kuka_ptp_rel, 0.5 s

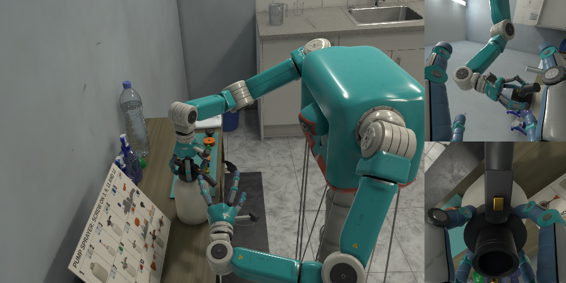R joints 68 9 -42 65 52 -105 53, 520 -34 189, 2 -1 -100, 100 1 2, 65, tips 0 -39 122, 39 0 122, 0 40 123, -40 0 122. L joints 22 36 -24 85 -32 74 140, 417 152 256, -10 -96 27, -81 -8 -58, 126, tips 0 73 123, 73 0 123, 0 -73 123, -73 0 123. Torso joints 572. Base. Camera 431 1061 981, 0 -85 -53, -100 5 -8

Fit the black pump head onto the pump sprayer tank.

R: PTP_REL {A1 -2.83, A2 -4.25, A3 7.88, A4 -0.57, A5 -9.51, A6 -4.00, A7 52.90}
R: GRIP(50.7)
R: SET_index({index_x -0.2, index_y 0.0, index_z 0.9})
L: PTP_REL {A1 -0.01, A2 -0.03, A3 -0.01, A4 -0.09, A5 -0.01, A6 0.06, A7 -0.07}
